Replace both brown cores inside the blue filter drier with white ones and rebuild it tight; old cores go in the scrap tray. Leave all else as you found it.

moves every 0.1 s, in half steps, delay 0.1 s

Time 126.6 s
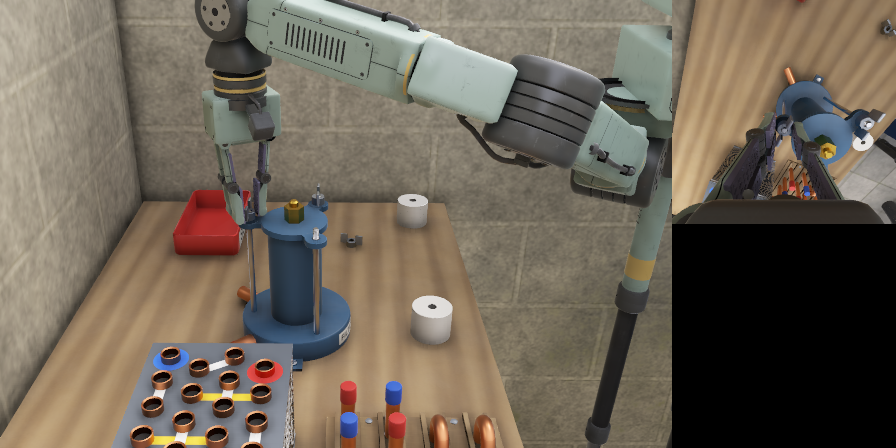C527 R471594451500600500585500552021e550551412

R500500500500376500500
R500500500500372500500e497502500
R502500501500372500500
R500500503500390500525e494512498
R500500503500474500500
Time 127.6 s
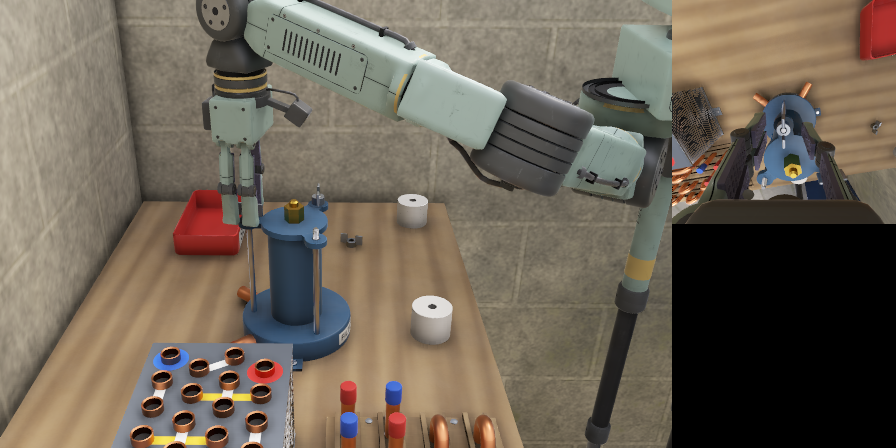C527 R471594452500600500534500594046e547558410

R498500499500626500500e498504499
R500500500500626500500e503494500
R500500500500628500500
R500502500500628500500e500498500
R500502500500628500500e503494500
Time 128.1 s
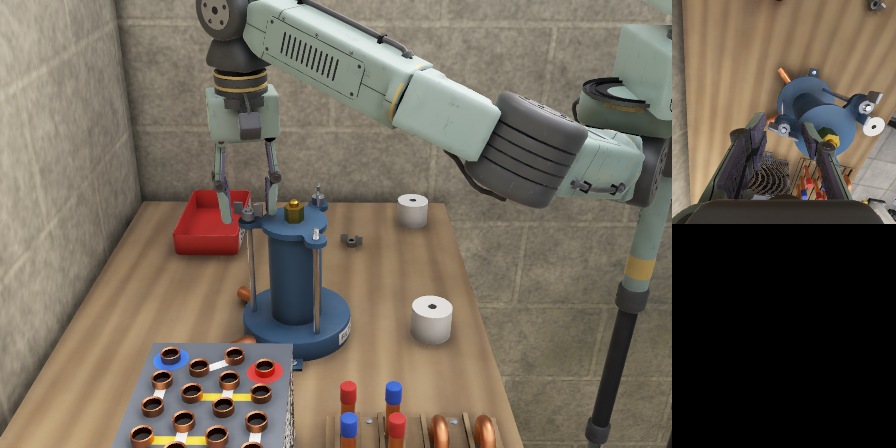C527 R471594452500600500599500512046e546561410

R501498498500626500475e500500500
R500500500501624498500e502498501
R497500500500626500500e502498501
R500498500500626500500e498508499
R502500501500610500500e496510499
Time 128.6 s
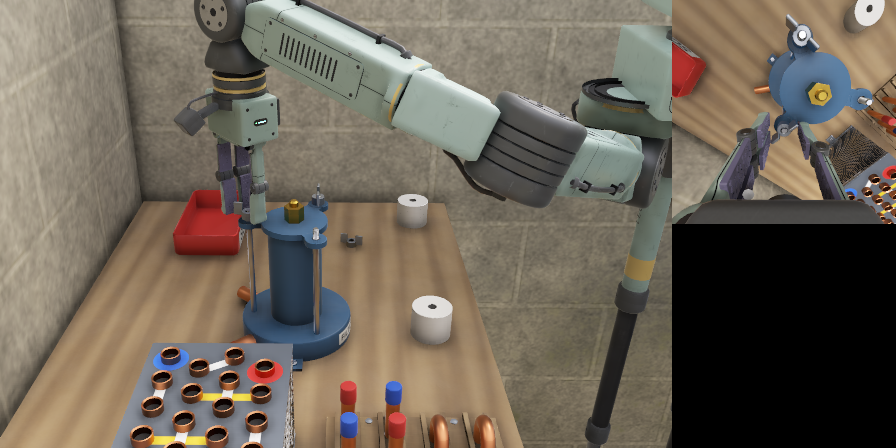C527 R471594452500600500554500416031e546560410

R500500500500528500500e509478502
R500498500500436500500e517460504
R501498498500384500500
R501500498500372500500
R500500497500372500500
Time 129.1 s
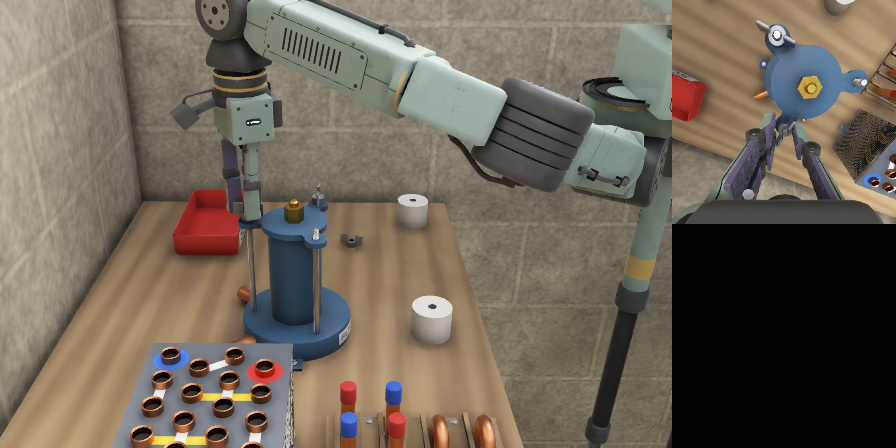C527 R471594452500600500552500414021e548556411

R501500498500374500500e510474506
R501500498500370500500
R503500500500372500500e503490503
R503500500500374500500
R502500501500374500500
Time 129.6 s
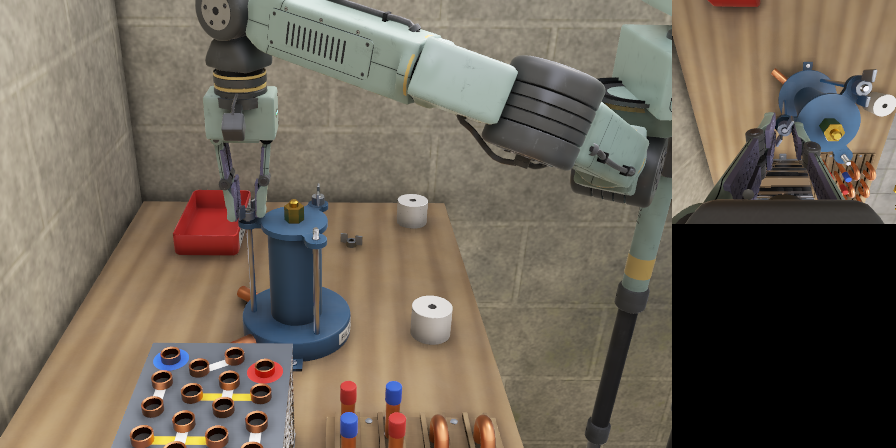C527 R471594452500600500599500510021e550552412

R502500501498372499500e499502502
R502500501501372498500
R500500500500372500500e497510497
R500498500500374500500
R502500501500374500500e500500500
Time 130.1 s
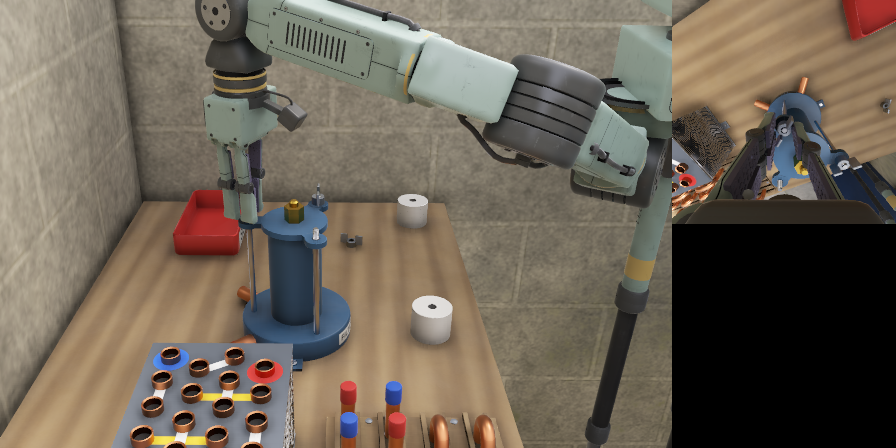C527 R471594451500600500535500594021e550551412

R500500503500382500500e498504499
R500500503500422500500
R499500502500468500500
hold
hold
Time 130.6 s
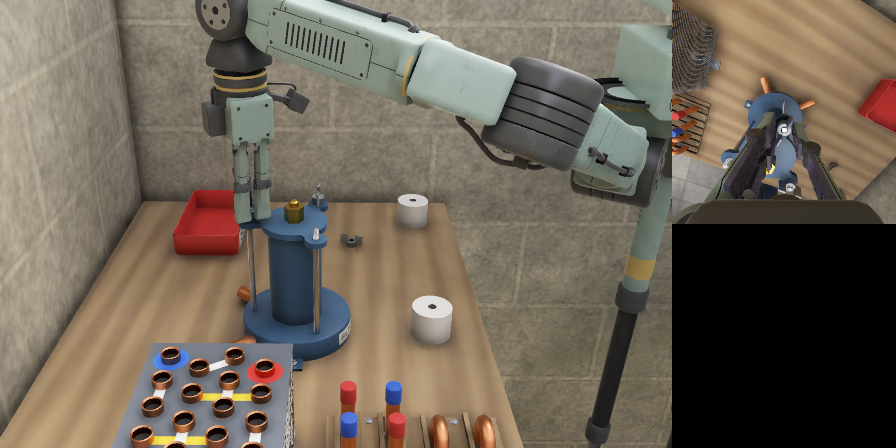C527 R471594451500600499458501591021e550552412

R499500502502552501525
R499500502502600501500e491526492
R500502500500626500500
R501500498500626500500e488526495
R500500500501626498500
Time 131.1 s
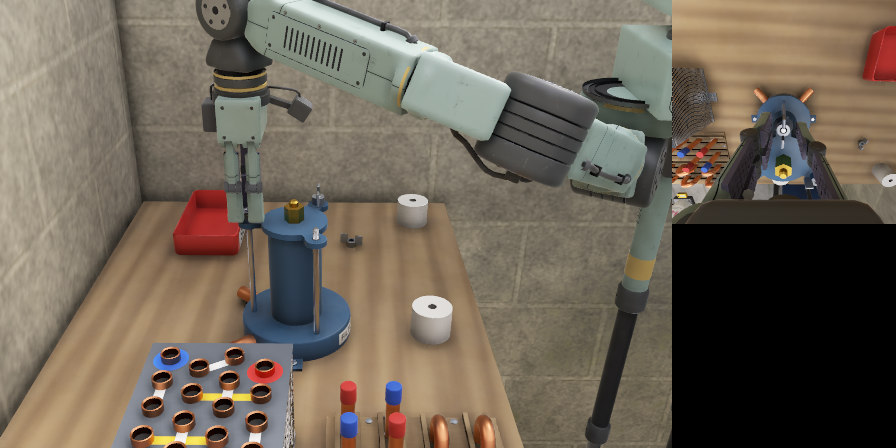C527 R471594452500600500512500599034e548556411

R500500500500628500500e488524498
R500500500500626500500e494518498
R500500500500626500500e502496501
R500500500500626500500e499498502
R500500500500626500500e501502498
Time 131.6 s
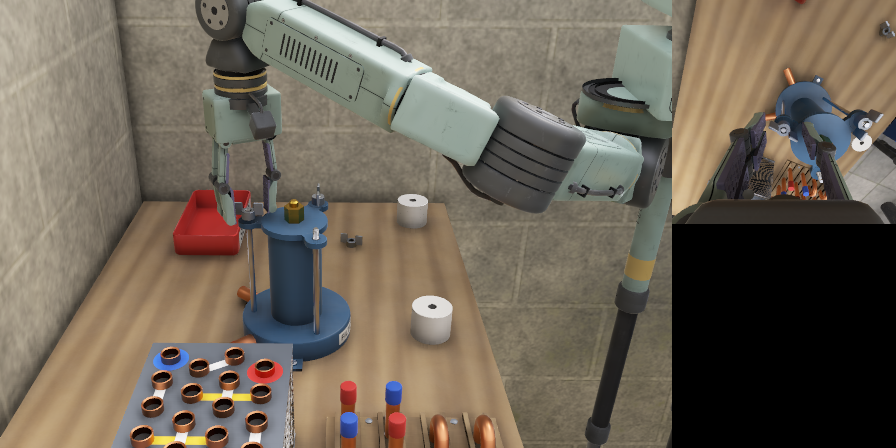C527 R471594452500600500594500533046e546561410

R500502500500626500500e500496500
R500500500500628500475e500500500
R500498500500626500500e500500500
R500500500500626500500e503498500
R500500500500626500500e500502500
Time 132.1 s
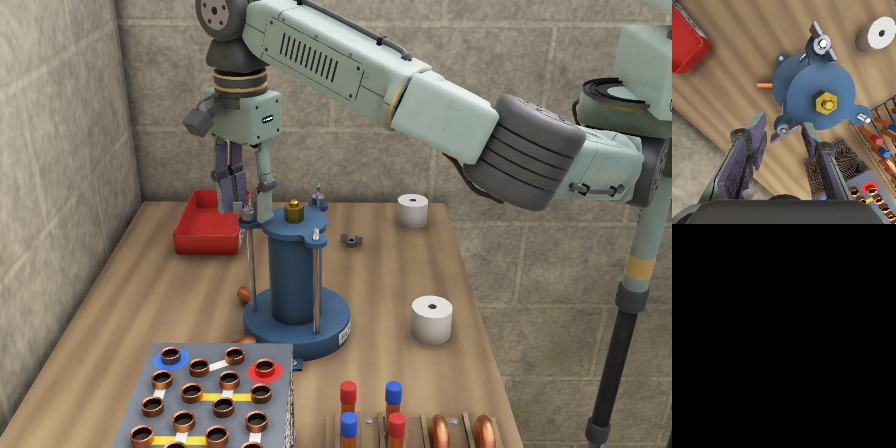C527 R471594452500600500571500429043e546561410

R500500500500612500500
R498500499500526500500e498504499
R498500499500434500500
R500500500500386500500e512474502
R500500500500376500500
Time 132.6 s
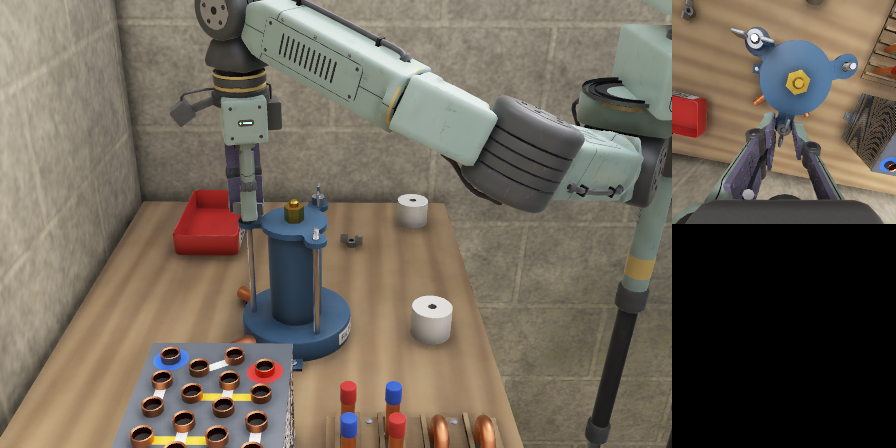C527 R471594451500600500533500406021e546561410

R501500498500370500500e515468504
R501500498500374500500
R503500497498372499500
R501498498500372500500
R503498500500370500500e510474506
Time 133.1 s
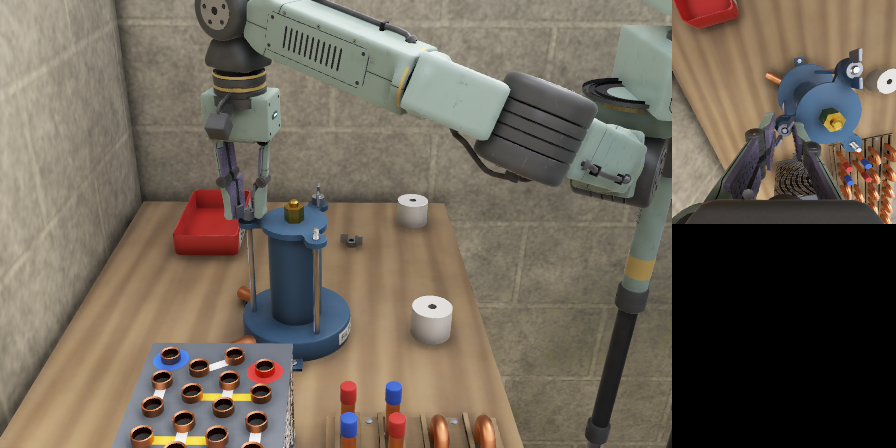C527 R471594452500600500599500486022e548555411

R503498500500372500500
R502500501500376500500e503490503
R502500501500374500500e496504499
R500500500500372500500
R502500501500372500500e497502500
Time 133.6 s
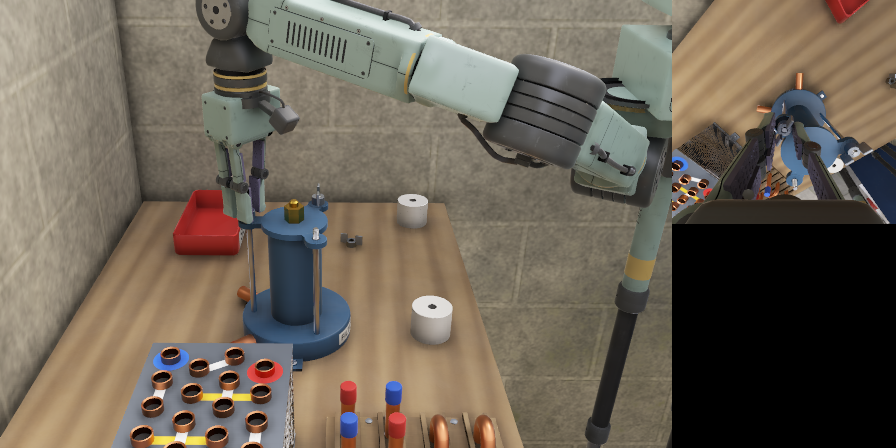C527 R471594451500600500555500583021e550551412

R502500501500372500500
R500500503500390500524e497510497
R499500502500472500500
R499500502501564498500
R498500499501616498500e487532494
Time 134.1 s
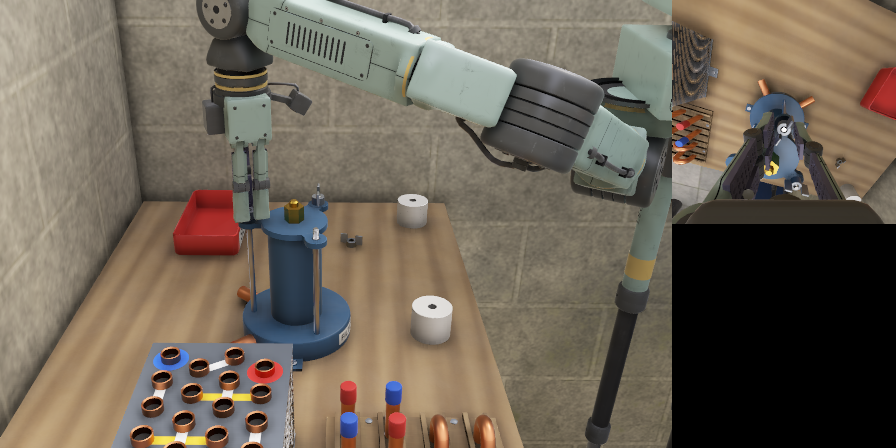C527 R471594452500600500472500596027e549553412

R500500500500626500500
R500500500500626500500e491526495
R500500500500626500500
R500500500500628500500e497504500
R500502500500626500500e503496500
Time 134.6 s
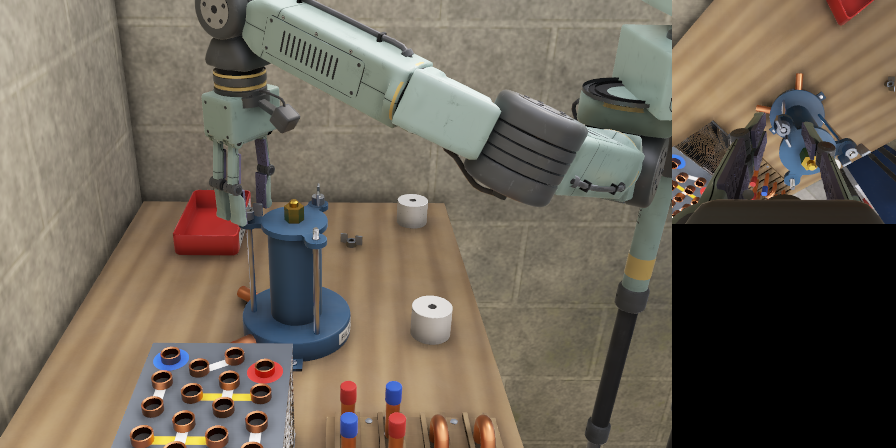C527 R471594452500600500571500571045e546561410

R501500498500626500500e500502500
R500500500500628500500e500500500
R500500500500628500500e503496500
R500498500500628500460e497502500
R500500500500626500460e503496500
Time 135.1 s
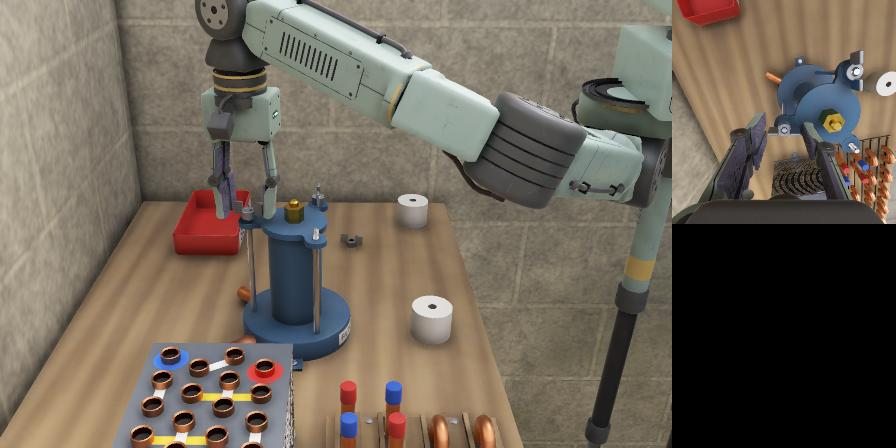C527 R471594452500600500594500467045e546560410

R500502500500628500460e500498500
R500500500500628500460e494508500
R500500500501610498500e497504500
R500500500500532500500e507478504
R500498500500442500500e513464506
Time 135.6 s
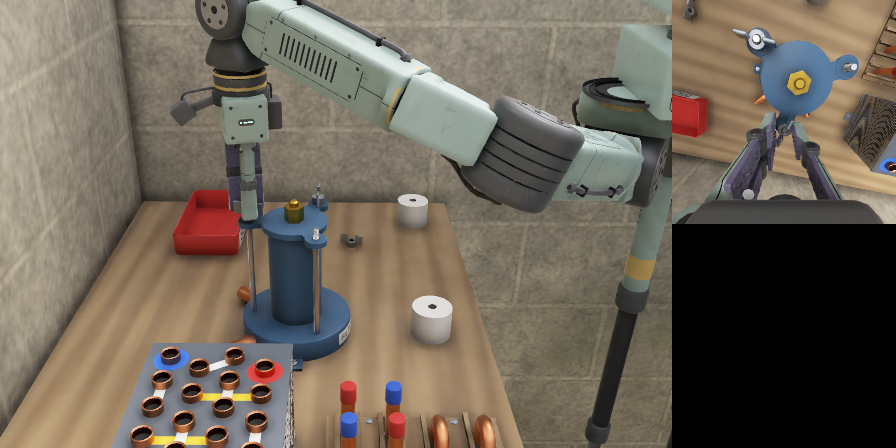C527 R471594452500600500516500401017e546561410

R500498500500390500500
R500498500500382500500
R500498500499380502500
R500496500500380500500e509472508
R500496500500380500500
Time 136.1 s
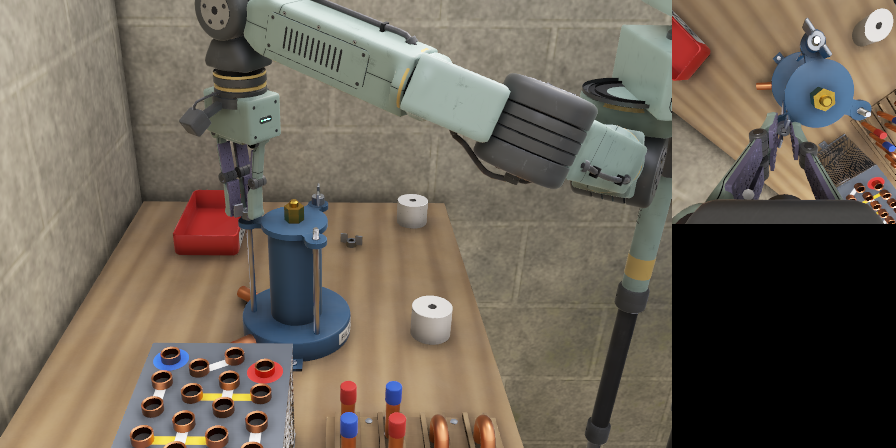C527 R471594451500600500581500441015e548555411

R500496500497378500500
R500496500497382500500e500494503
R500496500500382500500
R500496500500380500500
R500496500500388500500e497504500
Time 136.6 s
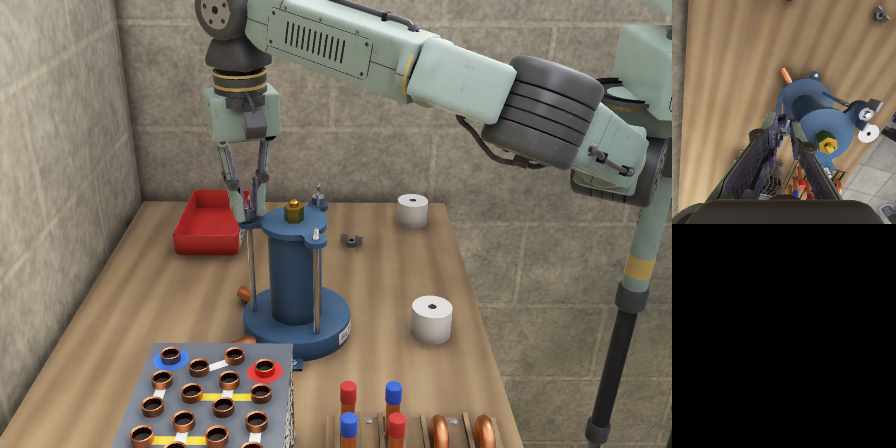C527 R471594452500600500591500541015e550551412

R500500500500426500500
R500502500500470500500
hold
hold
R500480500
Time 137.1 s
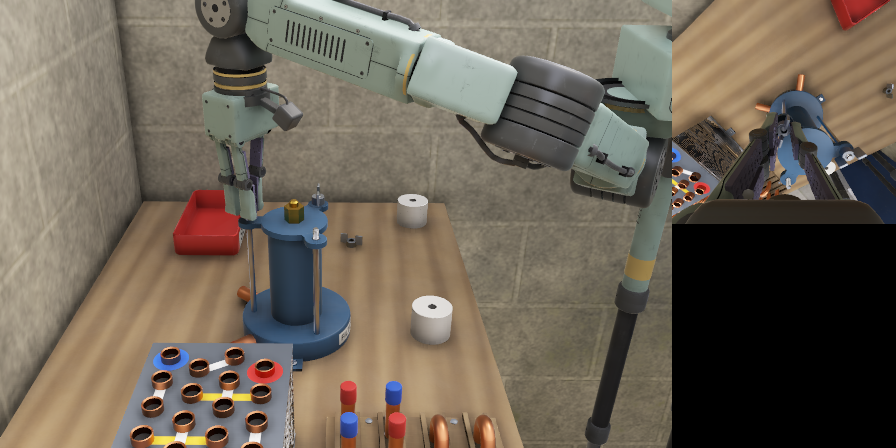C527 R471593452500600500557500582015e550552412

R497460497500498500500
R492454488500492500500
R485464477500484500500
R484480473500482500500
R484494476500482500500
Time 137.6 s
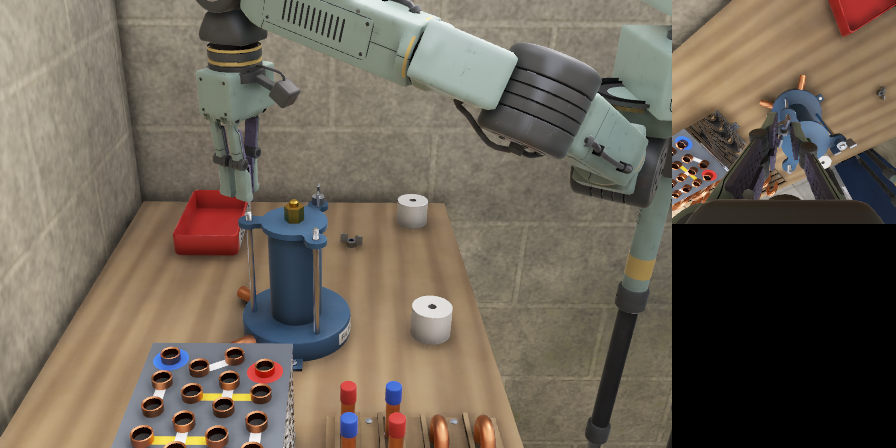C527 R469585449500600500552500585015e549549414

R485504477500482500500
R484510476500482500500
R482516472499480502500
R481520470499478502500
R485520477499482502500e494502500
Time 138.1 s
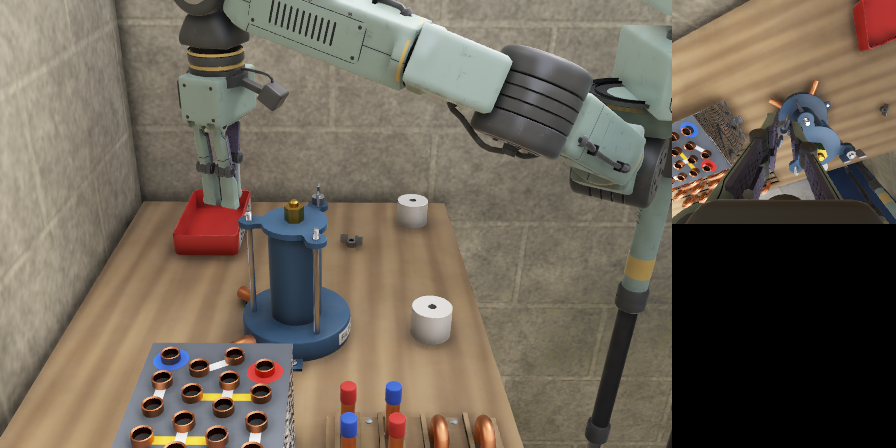C527 R465586443500600500538500593015e547550415

R489520485500488500500e497502500
R490530487500490500500
R485550477500484500500
R479576466500476500500
R472594458500468500500e490540487
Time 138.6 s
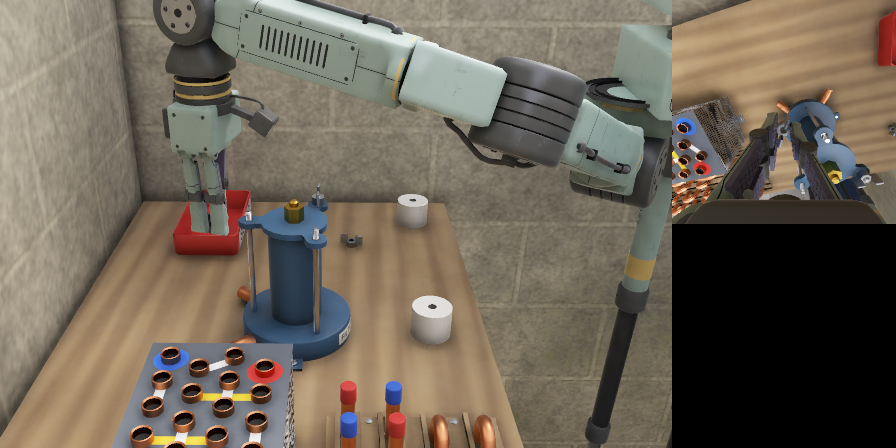C527 R462594438500600500524500597015e546553414

R469610453500464500500e488546487
R468610452499464502500e485550490
R469608453499464502500e484554491
R474598457499468502500e487548494
R482572472499478502500
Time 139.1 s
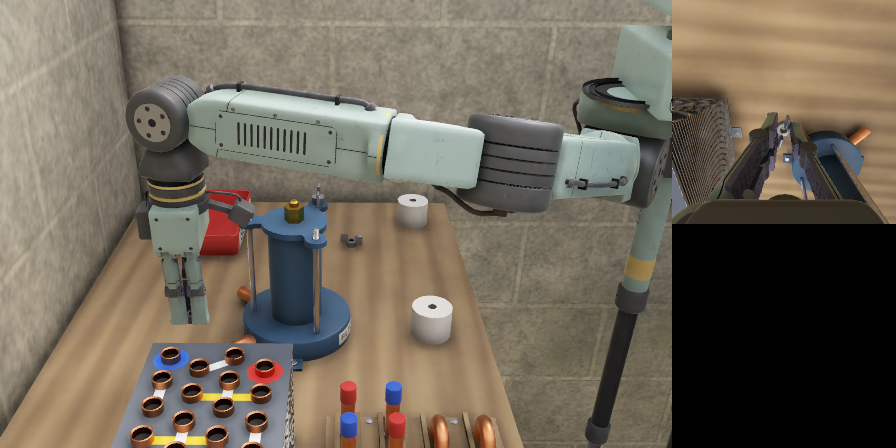C527 R454621426501600500494500600015e543566411

R490550484499488502500
R495526493
hold
R500500500500500500500
hold
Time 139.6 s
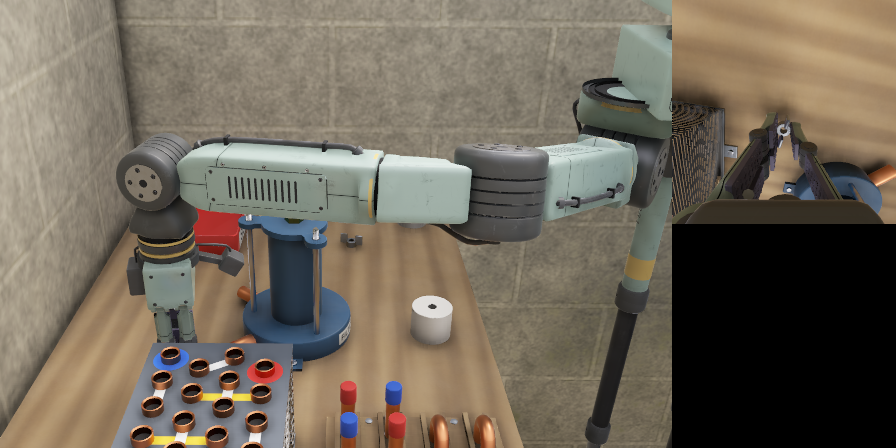C527 R452633422500600500483500599015e541572411

hold
R500512500
R500524500
R500532500
R500528500
R500518500
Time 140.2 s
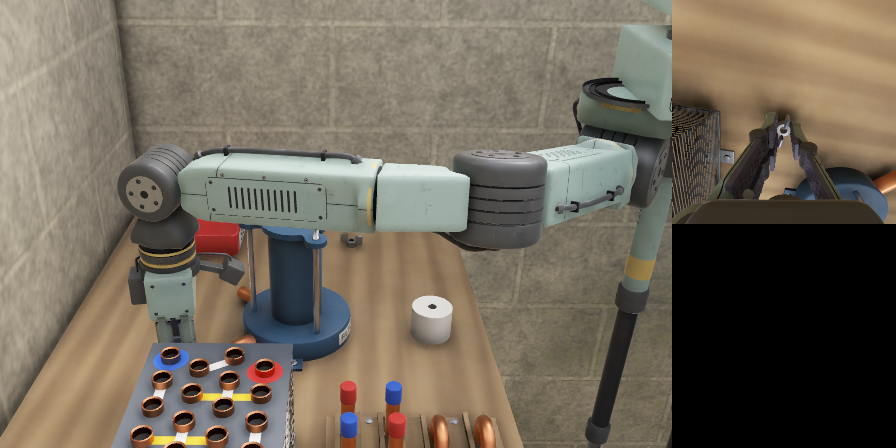C527 R451637422500600500483500599015e541574410

hold
hold
R500502500500500500518
hold
hold
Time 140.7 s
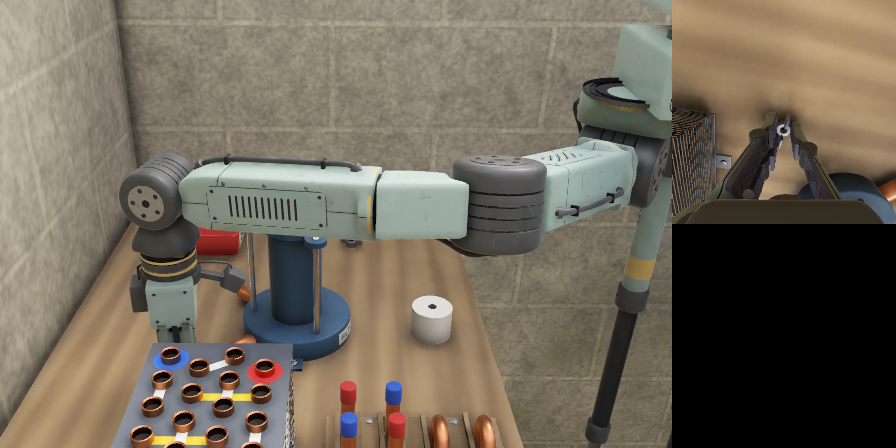C527 R452638422500600500483500599015e541575410

hold
hold
hold
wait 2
R500476500e499482504
R503446503500502500500e503468505
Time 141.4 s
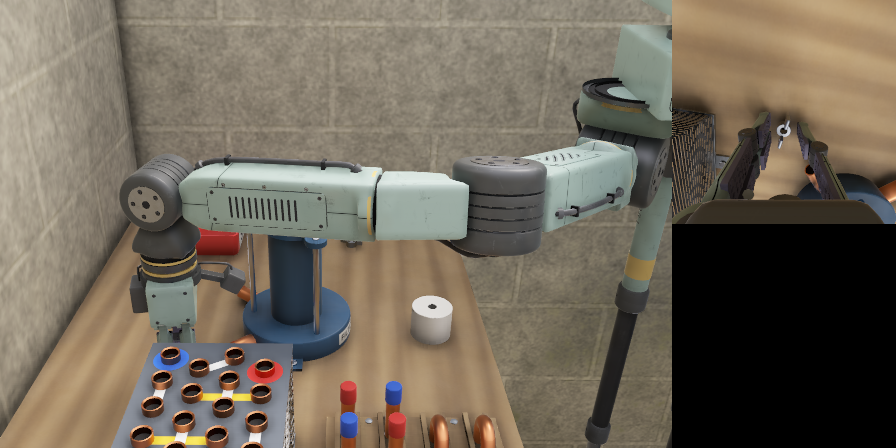C527 R452639422500600500483500599033e541575410

R511414512500514500500e510458503
R522396524500526500500e517450501
R536386535500542500500e524442499
R545380546501552498500e528440501
R546382547501556498500e529444503
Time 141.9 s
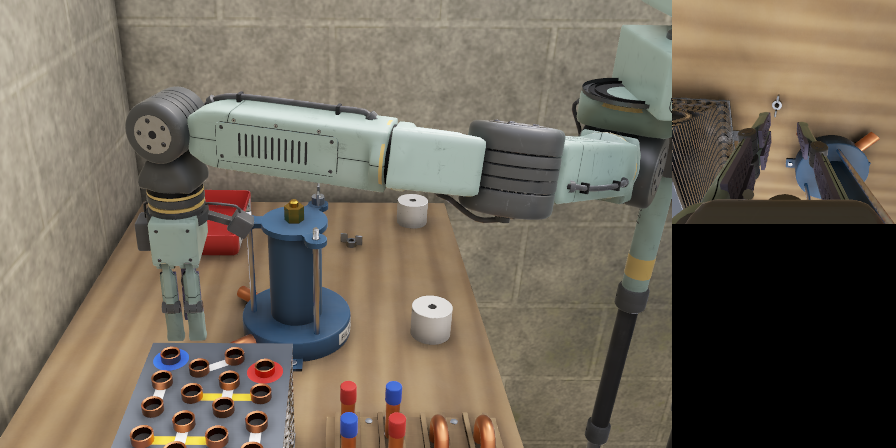C527 R456617426500600500501500600033e545564410

R545388546501556498500e523448507
R539410538501546498500
R529432530501536498500
R520458520500524497500
R512476513498516499500
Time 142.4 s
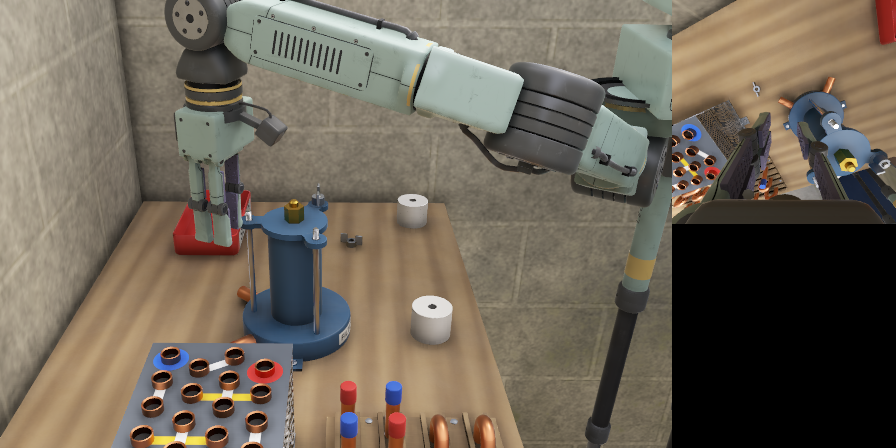C527 R466592436500600500542500591033e550552411

R514480514500518500500
R519480518501522498500
R519482518501520498500
R515488516500518500500e508490499
R522492524500528500500e514492496
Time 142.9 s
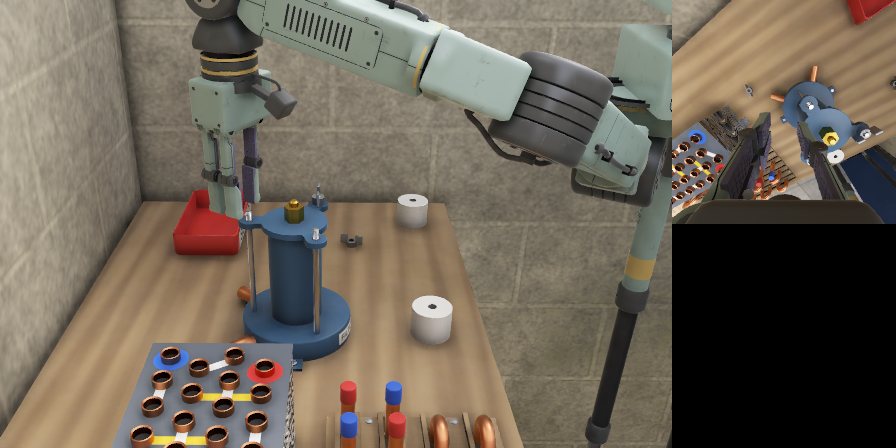C527 R470586441500600500557500582033e551550411

R537492540500544500500e515498492
R557492559501568498500e519506484
R573496572501586498500e518510481
R577498579500592500500e513516482
R570502570500582500500e505518488
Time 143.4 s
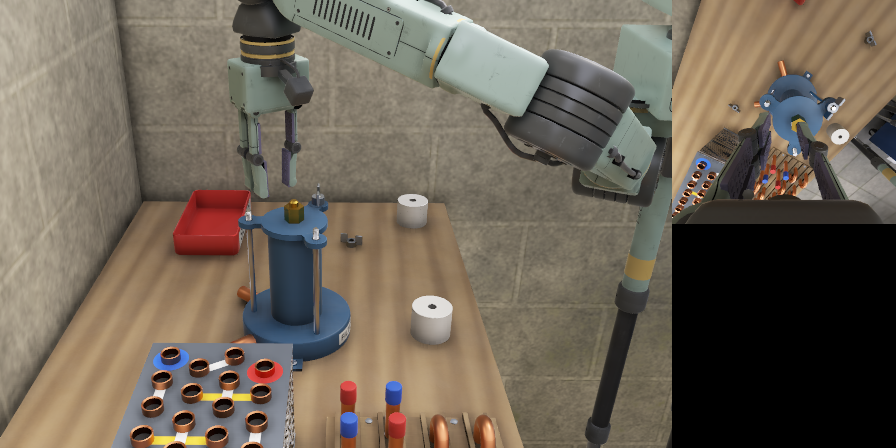C527 R482584453500600500589500546033e556550409

R553506552501562498500e499518492
R534512534503542497500e495518493
R515510516501520498500
hold
hold
